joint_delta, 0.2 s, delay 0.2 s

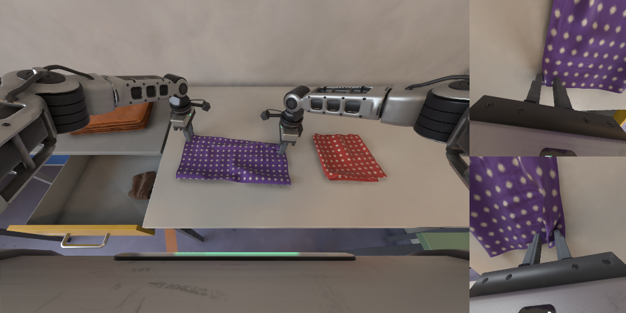R joints 76 30 -106 74 89 -70 -38, 474 -181 818, -12 0 -99, 98 -13 -12, 25. L joints 77 19 -110 50 100 -69 -67, 536 183 819, -12 0 -99, -99 13 11, 22. Torso joints 468. Base. Head 0 57. Camera 110 0 1327, 54 0 -84, 0 -100 0

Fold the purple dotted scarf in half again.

R504506502510499498495509 L506507500514498500514508 B500500500
